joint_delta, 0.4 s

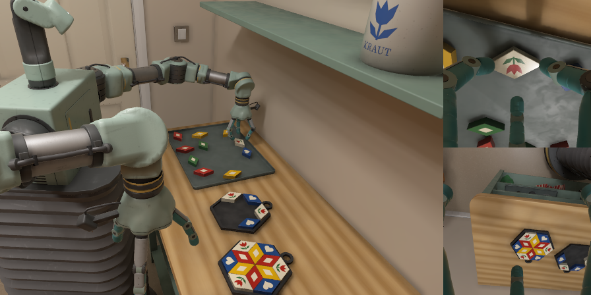R joints -16 119 26 120 -92 99 99, 355 -372 285, 0 0 -100, 0 100 0, 142, tips 0 -82 147, 71 41 147, -71 41 147. L joints 83 55 -93 59 -118 96 -50, 551 511 55, 0 -1 -100, 91 -41 1, 57, tips 0 36 147, 32 -18 147, -31 -18 147. Torso joints 394. Base. Camera 468 -773 749, 0 86 -51, 100 2 4

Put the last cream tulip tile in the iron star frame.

L494499502486500491502499t500500500i500500500m500500500 B500500500
